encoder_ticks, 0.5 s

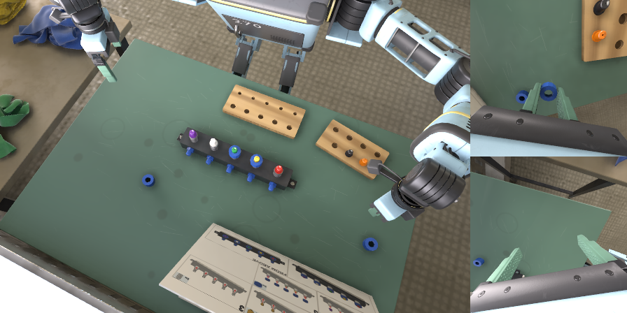R joints 157 68 -99 117 -69 103 -60, 420 -334 991, 0 0 -100, -93 -37 0, 110. L joints 132 58 -87 80 92 -100 -108, 571 436 915, 0 0 -100, -77 63 0, 30. Torso joints 303. Base. Camera 819 156 1628, -34 -13 -93, -32 95 -1
3836,2817,917,3381,1268,3222,1362,110,3545,2710,1059,2954,3096,905,823,30,303,0,0,2048

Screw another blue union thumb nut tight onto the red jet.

3835,2817,916,3382,1266,3220,1361,110,3590,2618,1079,3025,3149,853,1248,21,304,0,0,2048
